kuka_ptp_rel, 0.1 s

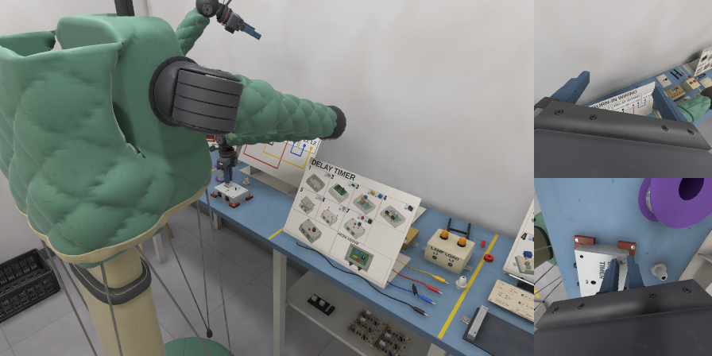R joints 71 2 -109 95 -113 73 -10, 541 251 54, 0 0 -100, 94 34 0, 16. L joints 50 46 -19 128 -118 83 16, 728 245 656, 74 -45 -50, -56 -82 -9, 110. Torso joints 871. Base. Camera -373 -815 840, 65 59 -49, 67 -74 -1

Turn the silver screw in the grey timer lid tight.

R: PTP_REL {A1 -0.01, A2 -0.02, A3 0.01, A4 -0.02, A5 0.03, A6 0.04, A7 -0.17}
R: GRIP(15.9)
